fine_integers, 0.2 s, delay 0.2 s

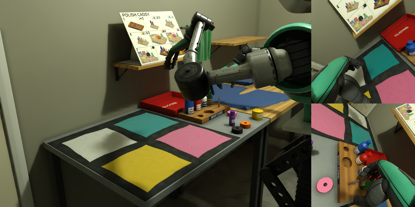R 546 -360 959, 9 -5 -99, 60 80 1, 52, tips 15 14 124, 21 80 125, 4 80 126, -13 80 121, -28 83 109. L 522 85 1136, 0 0 -100, -100 0 0, 96, tips 15 12 123, 21 -106 124, 4 -106 125, -13 -107 122, -28 -104 102. Base. Camera -217 1057 1365, 65 -70 -30, -74 -67 -3
54614,-36044,95860,9574,28840,-340,5152,1457,1373,12442,2097,8027,12544,351,8023,12566,-1257,8044,12134,-2778,8269,10936,52199,8483,113619,-22206,22202,-40,9600,1512,1200,12309,2106,-10570,12422,401,-10625,12528,-1250,-10686,12156,-2811,-10442,10219,0,0,0

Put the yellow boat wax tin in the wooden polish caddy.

46369,-36264,94670,7644,28793,-504,6470,1499,727,12443,2100,8620,12545,449,8622,12565,-1260,8664,12135,-2777,8636,10935,52193,8498,113602,-22203,22192,-40,9600,1512,1200,12309,2106,-10570,12422,401,-10625,12528,-1250,-10687,12156,-2811,-10442,10219,-2,3,1
